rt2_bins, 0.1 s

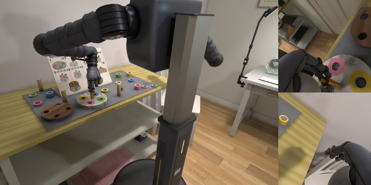R 355 -481 260, 0 0 -100, 100 0 0, 96, tips 15 -12 123, 21 106 124, 4 106 125, -13 107 122, -28 104 102. L 381 188 95, 3 0 -100, 91 -40 2, 13, tips 16 -32 124, 23 -60 125, 6 -59 124, -10 -43 56, -22 -41 51. Base. Camera -491 569 550, 67 -59 -45, -64 -77 4

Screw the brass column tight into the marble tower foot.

0 128 128 128 128 128 128 0 128 128 128 128 128 128 128 128 128 128 128 128 128 128 128 128 129 128 128 128 105 255 128 128 128 128 128 128 128 128 128 128 128 128 128 128 128 128 128 128
